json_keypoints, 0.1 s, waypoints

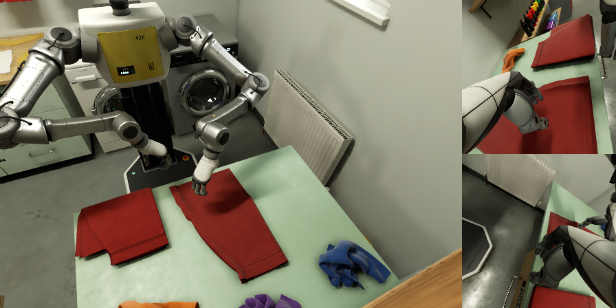R 455 -41 912, -5 -24 -97, 23 94 -24, 41, tips 14 22 134, 25 79 135, 7 80 135, -11 80 132. L 622 113 902, -8 10 -99, -62 78 13, 39, tips 14 -23 135, 24 -79 136, 6 -79 136, -11 -80 131. Base. Camera 1178 -53 1748, -59 30 -75, 40 91 5
{"right": {"points": [461.2, -12.8, 1028.1, 448.3, -70.0, 919.1, 462.0, -12.7, 904.4], "thumb": [13.9, 22.4, 134.4], "index": [24.5, 79.1, 135.3], "middle": [6.7, 79.5, 135.4], "ring": [-11.3, 79.9, 131.5]}, "left": {"points": [631.2, 100.2, 1021.4, 603.4, 135.7, 906.3, 640.1, 89.7, 898.6], "thumb": [14.0, -23.2, 134.6], "index": [24.5, -78.6, 135.5], "middle": [6.4, -78.7, 135.7], "ring": [-11.1, -79.6, 131.4]}, "base": [0.0, 0.0, 0.000]}

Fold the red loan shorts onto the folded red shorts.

{"right": {"points": [488.0, -5.3, 1025.8, 467.4, -67.6, 917.7, 494.9, 5.1, 900.0], "thumb": [11.9, 11.4, 134.5], "index": [24.5, 90.1, 135.3], "middle": [6.7, 90.5, 135.4], "ring": [-11.3, 90.9, 131.5]}, "left": {"points": [640.6, 116.5, 1019.6, 605.8, 155.7, 904.8, 658.1, 98.7, 895.9], "thumb": [12.0, -12.2, 134.6], "index": [24.5, -89.6, 135.6], "middle": [6.4, -89.7, 135.7], "ring": [-11.1, -90.6, 131.4]}, "base": [-0.5, -0.5, 0.000]}
